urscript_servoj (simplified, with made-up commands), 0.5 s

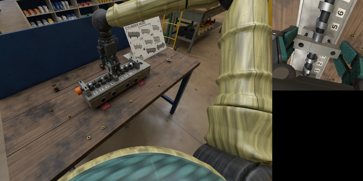R joints 129 35 57 109 -63 -74 -50, 689 -108 187, 1 1 -100, -94 -35 -1, 85. Torso joints 583. Base. Camera 124 -31 571, 63 -26 -73, -38 -92 0
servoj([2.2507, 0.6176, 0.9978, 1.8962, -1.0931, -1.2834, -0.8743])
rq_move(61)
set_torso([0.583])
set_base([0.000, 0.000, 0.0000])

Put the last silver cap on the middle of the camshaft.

servoj([2.2476, 0.6197, 0.9919, 1.9005, -1.0988, -1.2763, -0.8735])
rq_move(76)
set_base([0.000, 0.000, -0.0002])
